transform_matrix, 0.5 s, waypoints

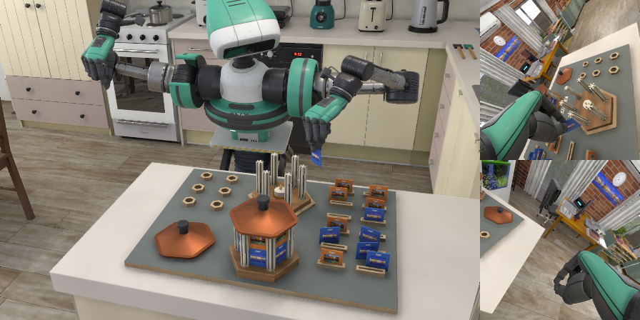R 399 -325 287, 0 0 -100, 99 -12 0, 0, tips 13 40 123, 18 51 125, 6 44 68, -10 41 60, -22 40 55. L 464 295 181, 15 1 -99, -68 73 -9, 0, tips 15 -39 125, 16 -52 126, 6 -45 66, -10 -41 58, -22 -40 53. Base. Camera 1543 412 718, -85 -25 -47, -27 96 -3
right matrix: 0.120 0.993 -0.001 0.399 0.993 -0.120 -0.002 -0.325 -0.002 -0.001 -1.000 0.287; gripper: 0.000; thumb: 0.013 0.040 0.123; index: 0.018 0.051 0.125; middle: 0.006 0.044 0.068; ring: -0.010 0.041 0.060; little: -0.022 0.040 0.055
left matrix: -0.717 -0.681 0.146 0.464 -0.687 0.726 0.011 0.295 -0.114 -0.092 -0.989 0.181; gripper: 0.000; thumb: 0.015 -0.039 0.125; index: 0.016 -0.052 0.126; middle: 0.006 -0.045 0.066; ring: -0.010 -0.041 0.058; little: -0.022 -0.040 0.053
base: 0.000 0.000 0.000

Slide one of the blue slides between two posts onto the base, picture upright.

right thumb: 0.015 0.043 0.123; index: 0.018 0.048 0.125; middle: 0.006 0.044 0.067; little: -0.021 0.040 0.055
left matrix: -0.811 -0.562 0.164 0.456 -0.569 0.822 0.004 0.253 -0.137 -0.090 -0.986 0.192; gripper: 0.001; thumb: 0.016 -0.047 0.122; index: 0.017 -0.045 0.124; ring: -0.010 -0.041 0.059; little: -0.021 -0.041 0.053
